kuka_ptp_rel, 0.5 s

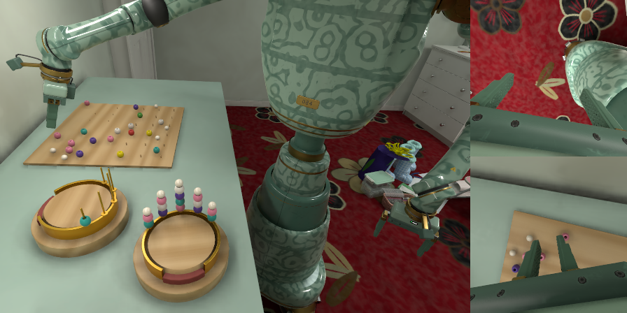R joints 38 60 -40 65 79 -72 47, 497 -590 902, 29 -16 -94, -48 -88 1, 27. L joints -36 35 -15 96 35 -57 37, 88 354 655, -1 1 -100, 0 -100 -1, 110. Torso joints 412. Base. Camera 803 160 1282, -72 -39 -57, -53 85 8

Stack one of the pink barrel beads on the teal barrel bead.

R: PTP_REL {A1 -0.80, A2 -1.08, A3 0.75, A4 -6.83, A5 -0.06, A6 4.07, A7 -4.75}
